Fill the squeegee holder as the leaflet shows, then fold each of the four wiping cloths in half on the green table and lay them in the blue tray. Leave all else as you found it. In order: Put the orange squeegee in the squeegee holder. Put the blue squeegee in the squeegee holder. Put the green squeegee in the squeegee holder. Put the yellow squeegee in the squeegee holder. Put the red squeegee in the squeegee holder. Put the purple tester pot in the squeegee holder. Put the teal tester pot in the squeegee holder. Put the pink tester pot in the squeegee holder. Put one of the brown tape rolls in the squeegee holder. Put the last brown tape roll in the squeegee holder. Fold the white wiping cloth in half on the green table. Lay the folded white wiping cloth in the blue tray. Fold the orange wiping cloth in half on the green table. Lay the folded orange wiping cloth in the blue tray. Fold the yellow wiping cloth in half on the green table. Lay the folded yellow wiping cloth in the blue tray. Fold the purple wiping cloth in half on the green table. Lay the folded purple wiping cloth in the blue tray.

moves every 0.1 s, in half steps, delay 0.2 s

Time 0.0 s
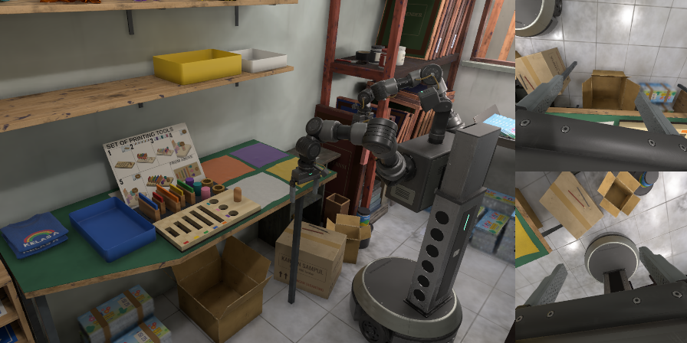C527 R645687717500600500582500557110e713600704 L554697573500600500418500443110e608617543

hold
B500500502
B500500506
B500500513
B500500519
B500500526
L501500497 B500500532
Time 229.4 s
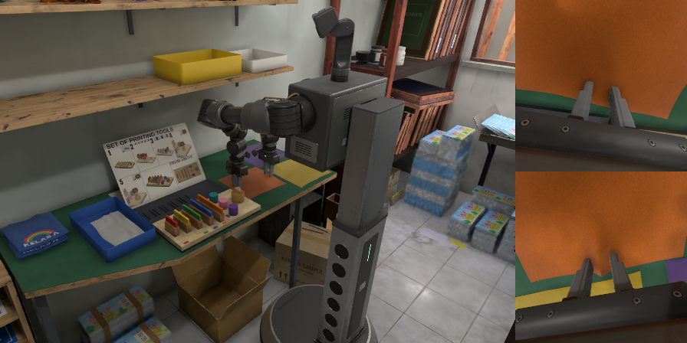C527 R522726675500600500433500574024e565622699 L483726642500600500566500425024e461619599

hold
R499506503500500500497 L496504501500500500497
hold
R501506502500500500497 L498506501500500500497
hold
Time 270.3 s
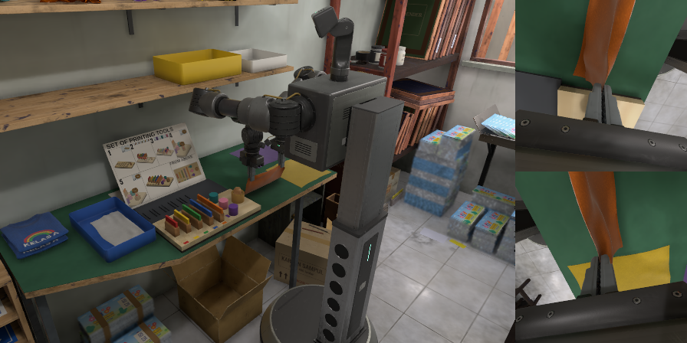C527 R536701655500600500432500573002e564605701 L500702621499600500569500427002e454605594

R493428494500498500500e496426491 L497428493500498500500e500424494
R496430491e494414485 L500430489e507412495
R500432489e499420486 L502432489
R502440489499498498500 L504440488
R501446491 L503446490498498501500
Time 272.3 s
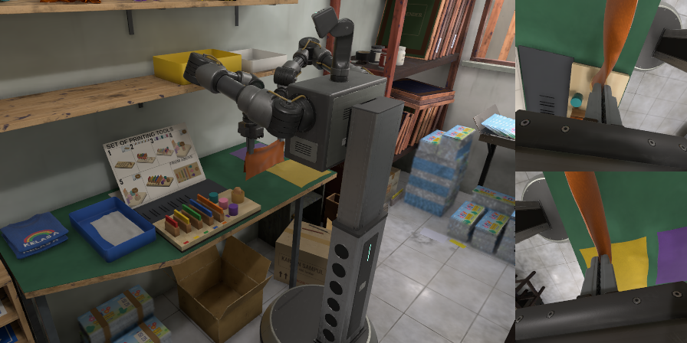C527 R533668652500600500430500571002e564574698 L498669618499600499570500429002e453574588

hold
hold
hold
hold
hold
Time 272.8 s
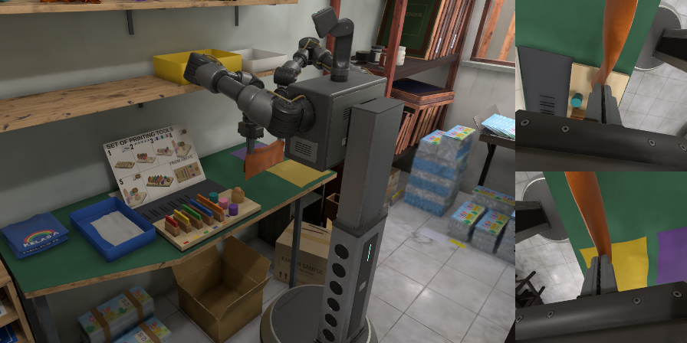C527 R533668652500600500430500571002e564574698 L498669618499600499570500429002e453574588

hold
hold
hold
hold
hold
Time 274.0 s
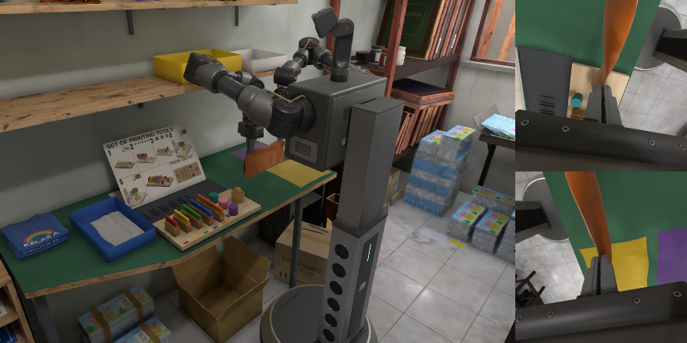C527 R533668652500600500430500571002e564574698 L498669618499600499570500429002e453574588

B498500522
R499500496 B498500529
B497500536
L499500498502498499500 B496500542
B496500548
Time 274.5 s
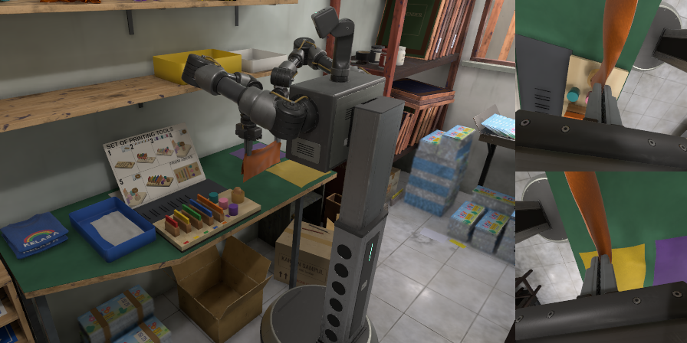C527 R528668648500600500425500567002e557574696 L496669612499600499575500433002e452574579

R499498498 B496500555
R499498498500498500500 L499498498 B495500560
B495500564
R499500498 B494500569
B494500574
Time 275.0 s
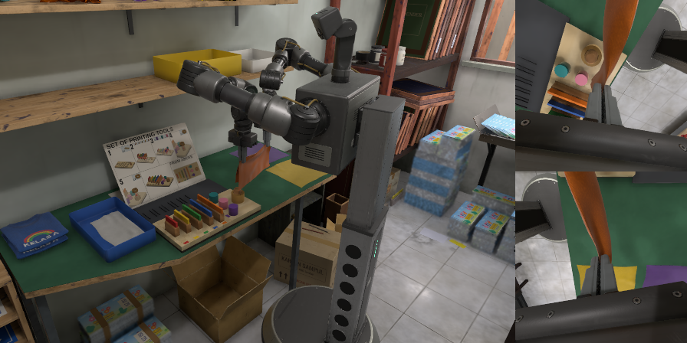C527 R515668635500600500414500551002e534574687 L490669593499600500586500449002e453574553

L501500497 B494500577
B494499580
B493499581
B493499584
B493499585
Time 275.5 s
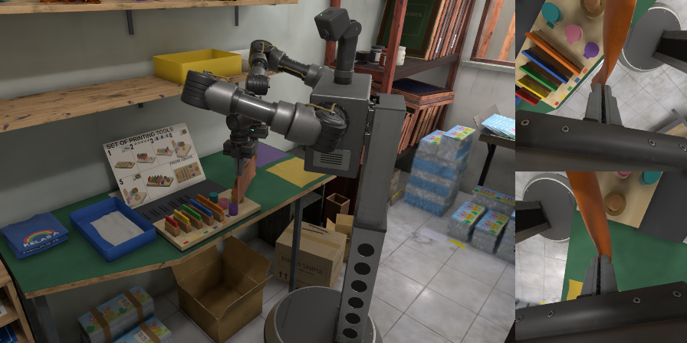C527 R501668611500600500403500526002e505574666 L489669564499600500597500475002e464574515

B493499585
B493499585
B493499584
B493499583
B493499581
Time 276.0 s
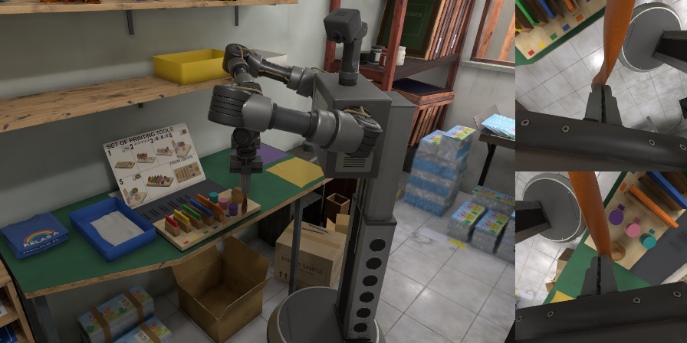C527 R494668581500600500400500494002e481574635 L497669532500600500600500506002e489574478

B494499579
B494499575
B494500571
B495500567
B495500562
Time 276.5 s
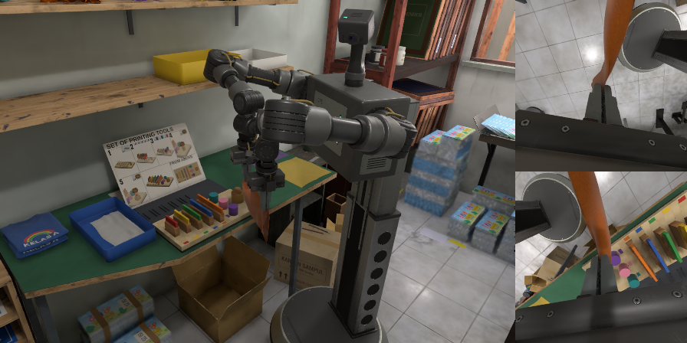C527 R497668551500600500407500464002e468574598 L514669505500600499593500536002e523574451

L499500503 B495500558
B496500552
B497500547
R499500503 L498500501499500498500 B497500540
B497500534
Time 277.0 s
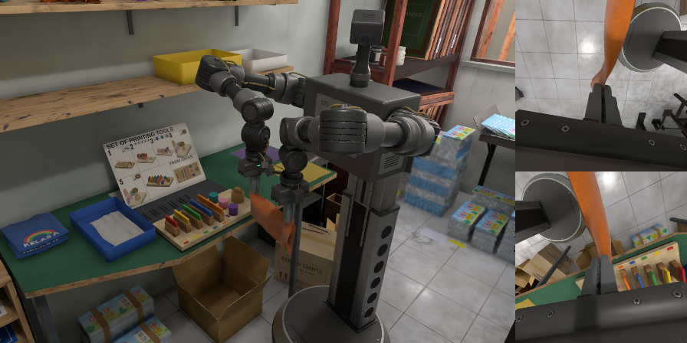C527 R504668530500600500417500444002e466574569 L531669490500600499583501556002e552574439

B498500527
B499500520
B499500513
R498500501 L498500501 B499500506
B502500501
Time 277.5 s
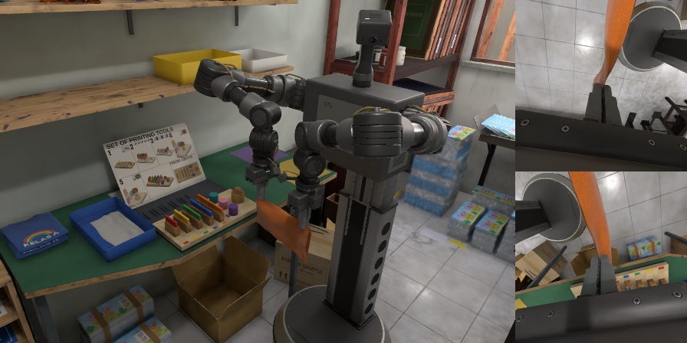C527 R510668520500600500424500435002e467574554 L542669483501600499576500565002e568574435

B509500500
R498500501 L498500501 B516500500
B523500500
B530500499
B537500500
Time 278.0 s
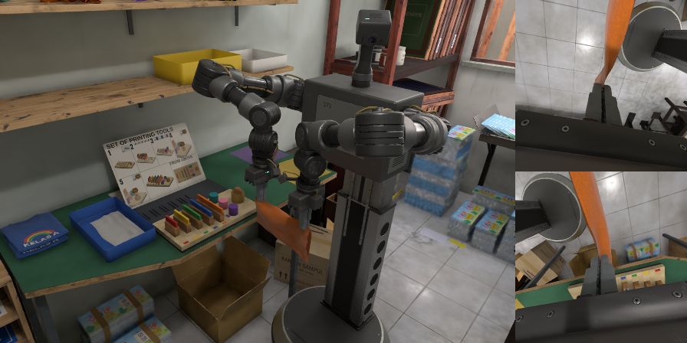C527 R508668518500600500425500434002e464574551 L540669481500600499575500566002e567574433

B544500500
B549500500
B553500500
B559500500
B563500499
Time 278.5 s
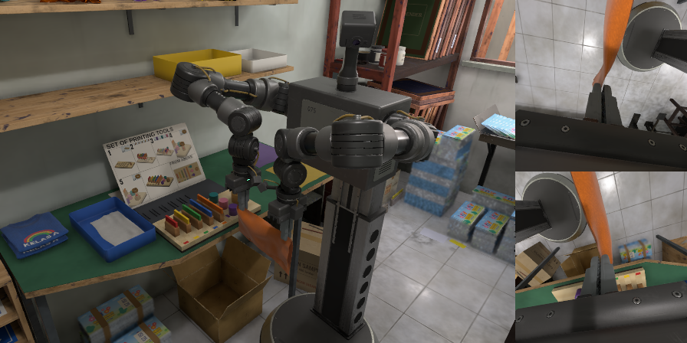C527 R492668504500600500425500434002e449574537 L524669467501600499575500566002e551574419

B566500499
B569500500
B571500500
B571500499
B572500499
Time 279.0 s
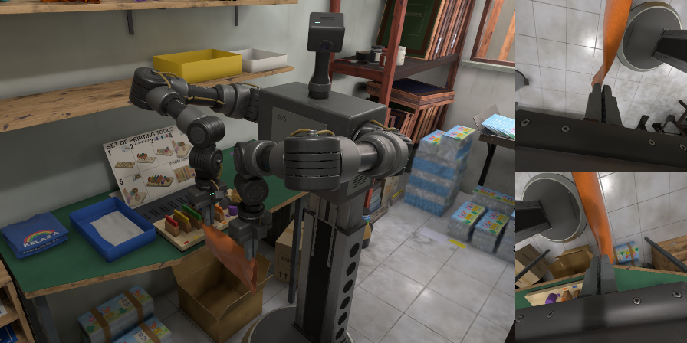C527 R466668481500600500425500434002e422574515 L498669444501600499575500566002e525574397

B572500500
B571500500
B568500500
B566500499
B562500499
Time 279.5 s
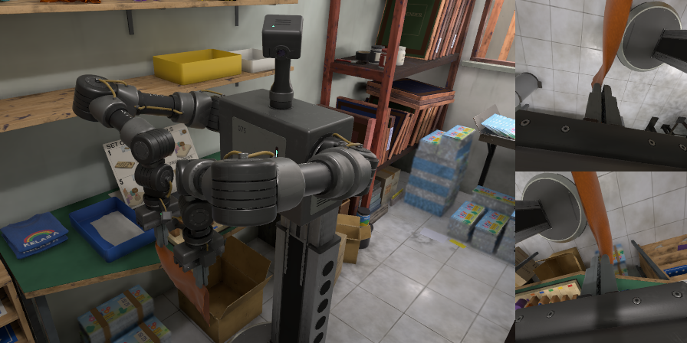C527 R437668456500600500425500434002e394574490 L469669419501600499575500566002e496574372

B560500500
B554500500
B549500500
B543500500
B537500500
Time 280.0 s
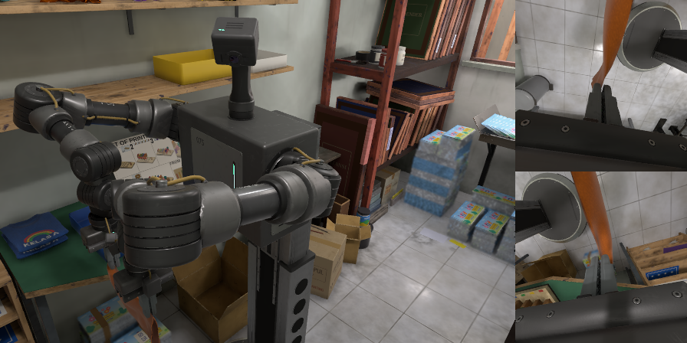C527 R411668434500600500425500434002e368574468 L443669397501600499575500566002e470574350

B530500499
B523500500
B516500500
B509500500
B503500498
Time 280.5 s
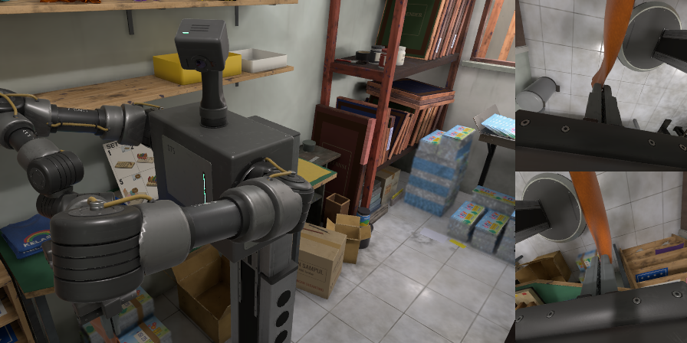C527 R397668422500600501425501434002e354574456 L429669385501600499575500566002e456574338

B500500493
B499500485
B500500477
L496500501500500500500 B500500468
R496500501 B500500461
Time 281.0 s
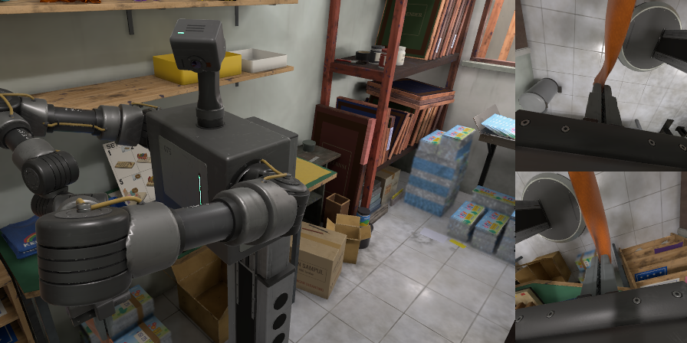C527 R395668422500600500423500436002e352574458 L426669385501600499577500564002e452574337

R499500503500502500500 B500500454
B500500447
B500500440
B500500434
R499500503 L499500503 B500500431
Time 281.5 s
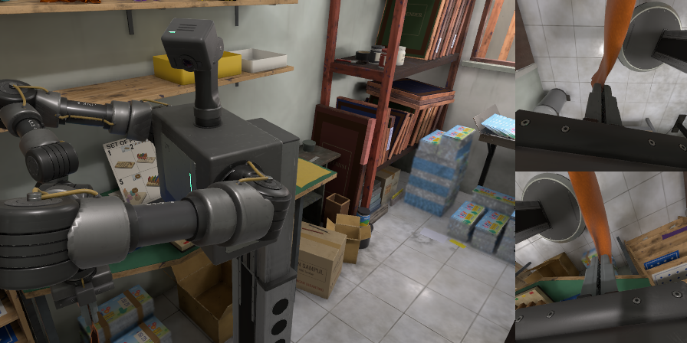C527 R389668437500600500414500449002e353574478 L414669395500600499585500552002e432574344

L499500503500502500500 B500500427
B500500422
B500500419
B500500417
R501500502 B500500416
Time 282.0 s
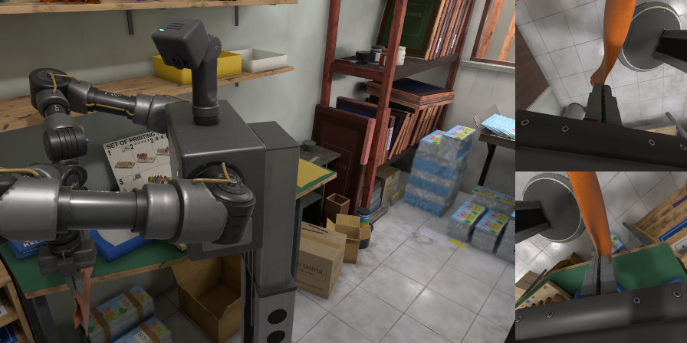C527 R385668463500600500404500473002e361574513 L398669416500600499596500527002e402574362

B500500415
B500500417
B500500419
B500500421
B500500423
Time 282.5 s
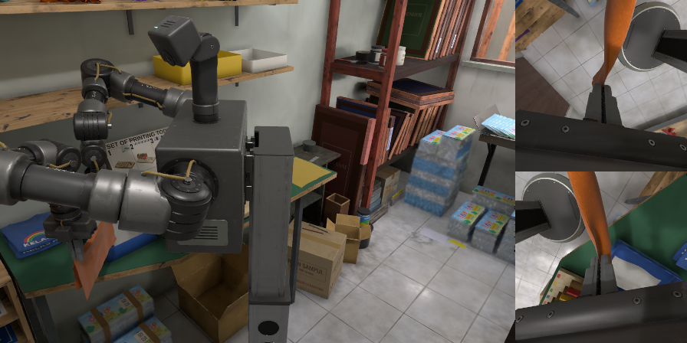C527 R389668495500600500400500505002e381574549 L387669446500600499600500496002e374574393

B500500428
B500500434
B500500438
B500500443
B500500451
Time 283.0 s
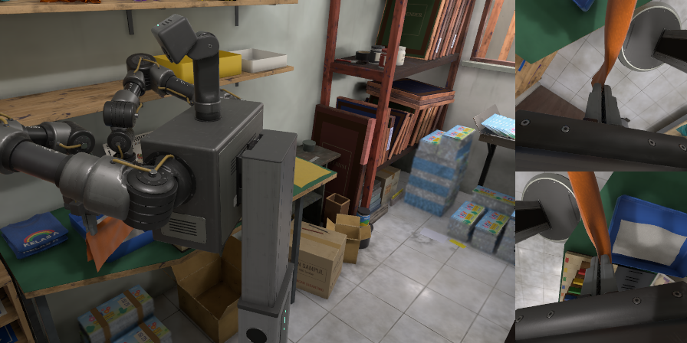C527 R401668520500600500405500532002e409574575 L386669474500600499595500468002e359574427

R499498498 B500500457
B500500465
L499500496 B500500473
R499500498 B500500481
B500500489
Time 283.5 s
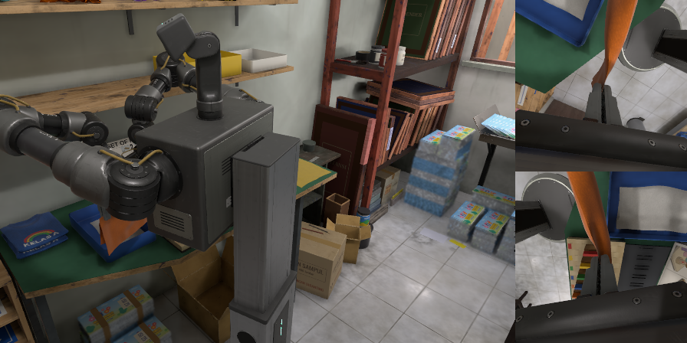C527 R413668535500600500413500548002e429574587 L389669492499600499588500452002e354574450

R499500496
hold
hold
hold
hold
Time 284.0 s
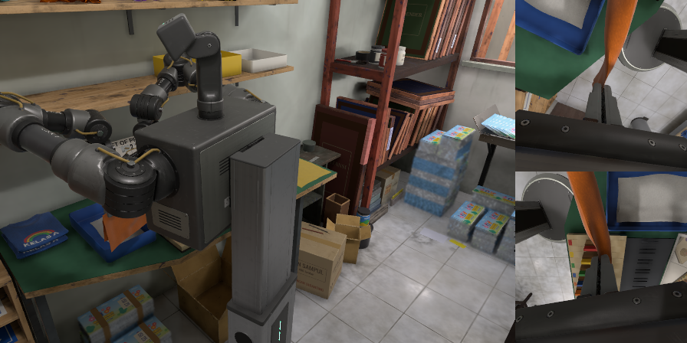C527 R415668537500600500414500552002e434574589 L390669495499600499586500448002e353574455

hold
hold
R496502501500498500500 L500498500502498499500
R491504504500496500500 L500498500504496499500
R486504508502492499500 L500498500504492499500
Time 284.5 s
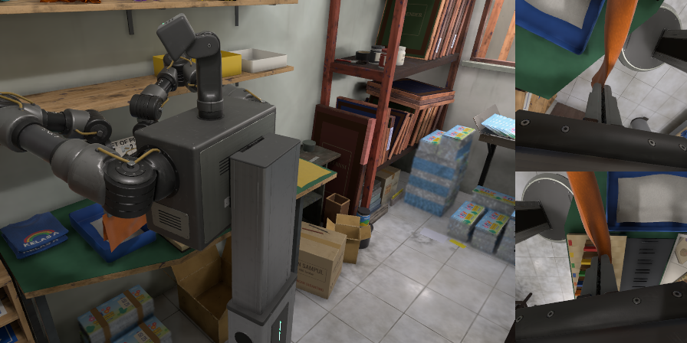C527 R415668537500600500414500552002e434574589 L390669495499600499586500448002e353575455

R482504509504488499500 L498500501503490497500
R477504511504484499500 L498502501503486497500
R471504514506482498500 L498504501506482498500
R465504516506480498500e489484478 L499504503506478498500
R462504517507478497500e488470470 L499504503506476498500
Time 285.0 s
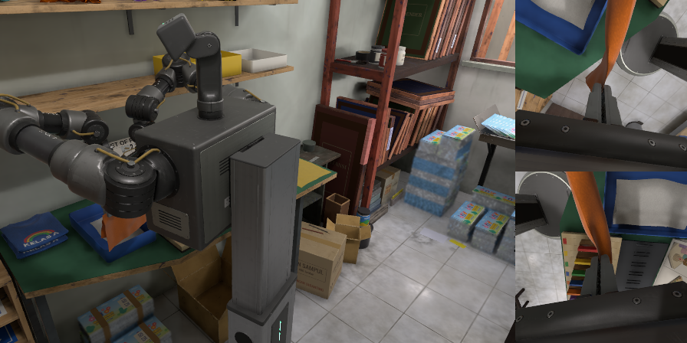C527 R411669539501600502410500544002e433575588 L389669495501600502589500455002e352575452

R457502517508474499500e486476469 L500504504507474497500
R456504515508474499500e483494474 L500504504508474499500
R455504516508474499500e484498476 L498504507508474499500
R455506516506474500500e483500474 L498506507508474499500
R455504516506474500500 L499506509508474499500
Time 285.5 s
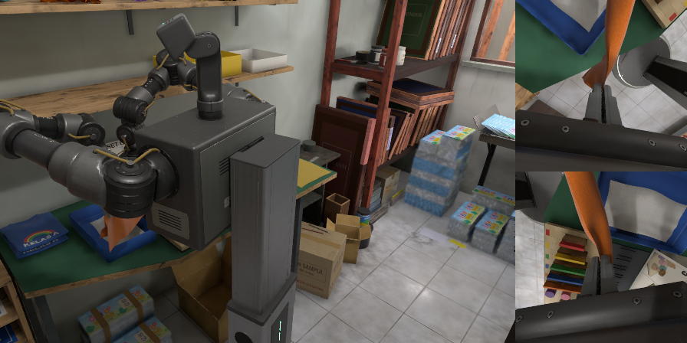C527 R402670543502600508403500526002e429571581 L389670496502600508597500474002e350578449

R456504513509474501500 L499504509508474499500
R457504510509472501500 L500504511508472499500
R457504510509472501500 L500504511506472500500
R454504509507474502500 L500504511507474502500
R454504509507474502500 L501506513507474502500
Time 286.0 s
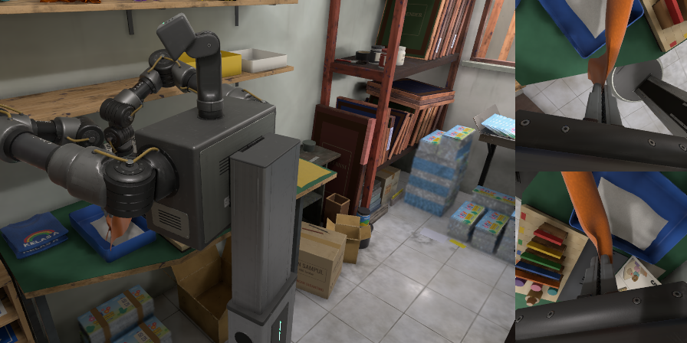C527 R390671546501599515400500503002e425571575 L389671498501599515600500497002e349580448

R456504509507474502500 L501506514509474501500
R457504506507472502500 L500504515509474501500
R457504506508472503500 L498504516507474502500
R457504504508474503500 L498504516507474502500
R457504504508474503500 L498504518508474503500
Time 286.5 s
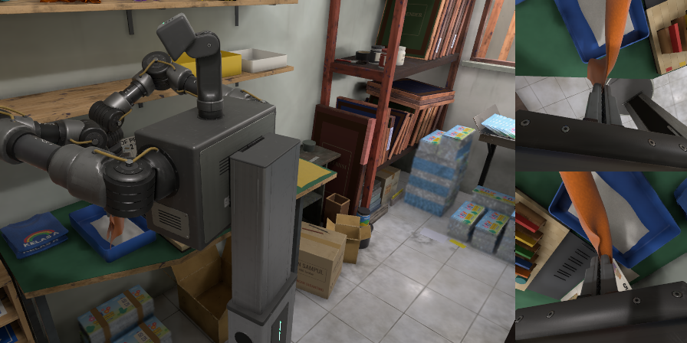C527 R379673549496598520402500481002e421572568 L389673502496598521598500519002e349582450

R455506505508474503500 L497504520508474503500
R450506504510474505500 L490506523509474505500
R446508506511474506500 L484508526510474505500e508504520
R443508507512476508500e487526477 L478510526511476506500e505504519
R441510508512476508500e485536484 L474510527514476508500e507508519
